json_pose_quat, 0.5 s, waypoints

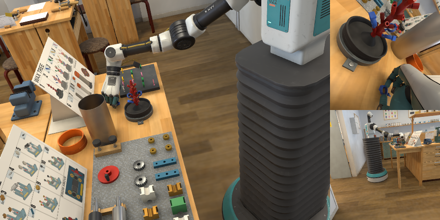R 511 -515 855, 17 -12 -98, 58 82 0, 8, tips 18 30 106, 18 63 108, 6 44 69, -10 41 61, -22 40 55. Base. Camera 801 637 1657, -33 -72 -60, -84 52 -16
{"arm": {"position": [0.511, -0.515, 0.855], "rotation": [0.099, 0.302, 0.948, -0.033], "gripper": 0.008, "thumb": [0.018, 0.030, 0.106], "index": [0.018, 0.063, 0.108], "middle": [0.006, 0.044, 0.069], "ring": [-0.010, 0.041, 0.061], "little": [-0.022, 0.040, 0.055]}, "base": [0.000, 0.000, 0.000]}

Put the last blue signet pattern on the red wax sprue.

{"arm": {"position": [0.511, -0.514, 0.859], "rotation": [0.099, 0.302, 0.948, -0.032], "gripper": 0.007, "thumb": [0.017, 0.030, 0.105], "index": [0.018, 0.061, 0.107], "little": [-0.021, 0.039, 0.056]}, "base": [0.000, 0.000, 0.001]}
